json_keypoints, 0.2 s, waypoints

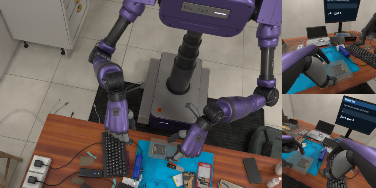R 797 -267 150, 0 35 -94, 100 1 1, 34, tips 26 40 217, 26 124 219, 11 76 130, -17 71 116, -37 69 104. L 794 -38 42, 2 -53 -85, -100 -2 -1, 55, tips 27 -26 218, 27 -137 220, 11 -79 109, -18 -74 99, -39 -74 89. Camera 1466 -194 1694, -52 -4 -85, -18 98 7
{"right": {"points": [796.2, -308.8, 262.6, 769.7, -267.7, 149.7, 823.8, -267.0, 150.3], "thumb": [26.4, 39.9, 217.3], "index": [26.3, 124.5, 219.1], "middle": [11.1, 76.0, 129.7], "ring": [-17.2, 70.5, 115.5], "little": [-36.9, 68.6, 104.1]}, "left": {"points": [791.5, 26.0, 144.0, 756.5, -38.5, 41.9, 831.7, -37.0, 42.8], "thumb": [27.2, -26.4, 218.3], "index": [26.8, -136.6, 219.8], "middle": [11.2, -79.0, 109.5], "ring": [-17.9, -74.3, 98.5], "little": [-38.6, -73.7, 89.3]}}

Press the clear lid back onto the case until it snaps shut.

{"right": {"points": [794.2, -309.1, 261.9, 769.4, -267.9, 148.8, 822.9, -267.5, 149.8], "thumb": [26.5, 39.8, 217.4], "index": [25.9, 123.9, 219.1], "middle": [10.9, 75.6, 129.3], "ring": [-17.3, 70.6, 115.5], "little": [-37.1, 68.9, 104.0]}, "left": {"points": [791.4, 25.9, 132.0, 764.3, -38.4, 29.9, 824.0, -37.1, 30.7], "thumb": [30.2, -73.7, 207.3], "index": [32.1, -89.7, 207.7], "middle": [11.2, -79.1, 109.4], "ring": [-18.2, -74.9, 98.2], "little": [-37.8, -73.6, 89.3]}}
